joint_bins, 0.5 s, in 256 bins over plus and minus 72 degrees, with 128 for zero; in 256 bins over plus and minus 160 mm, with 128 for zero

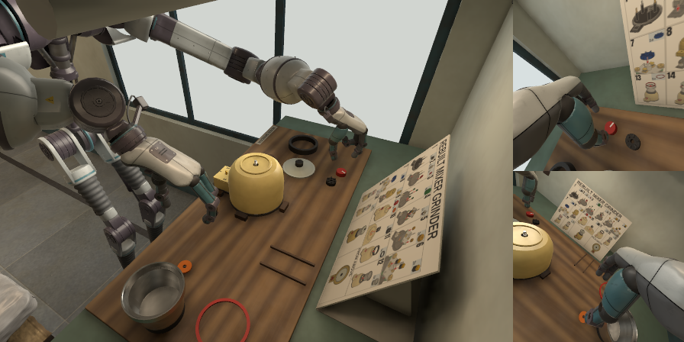R joints 125 58 -119 119 57 -51 64, 678 -214 197, 0 1 -100, 98 19 0, 85, tips 22 5 153, 34 111 155, 9 110 155. L joints 73 32 -51 78 22 -89 71, 886 289 94, -1 0 -100, -76 -65 0, 29, tips 21 -24 153, 22 -92 155, 8 -54 93. Torso joints 518. Base. Camera 1026 -508 629, -40 67 -62, 87 50 -2

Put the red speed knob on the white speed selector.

128 128 128 128 128 128 128 182 128 128 128 128 128 128 128 128 128 123 126 127 123 124 135 130 63 128 128 128 128 128 128 128 128 128 128 128 128 128
